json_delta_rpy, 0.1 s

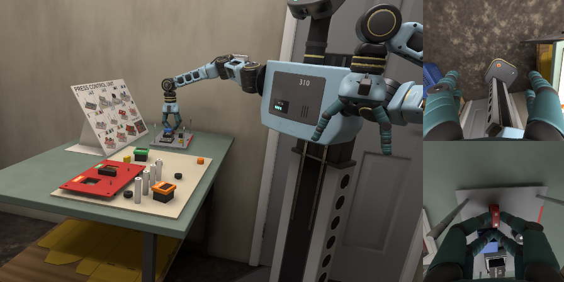R 136 -713 845, -6 9 -99, -74 67 10, 8, tips 19 -8 129, 19 16 131, -19 7 130, -19 -6 130. L 301 299 1092, 0 0 -100, 48 -88 0, 112, tips 19 66 131, 19 -66 131, -19 -66 131, -19 66 131. Base. Camera 896 601 1237, -59 -76 -28, -80 59 9

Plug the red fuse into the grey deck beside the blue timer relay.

{"right": {"grip": 0.15, "thumb": {"thumb_x": 0.0, "thumb_y": -4.6, "thumb_z": 0.7}, "index": {"index_x": 0.0, "index_y": 4.2, "index_z": 0.3}, "middle": {"middle_x": 0.0, "middle_y": 5.6, "middle_z": 0.3}, "ring": {"ring_x": 0.0, "ring_y": -6.2, "ring_z": 0.3}}}
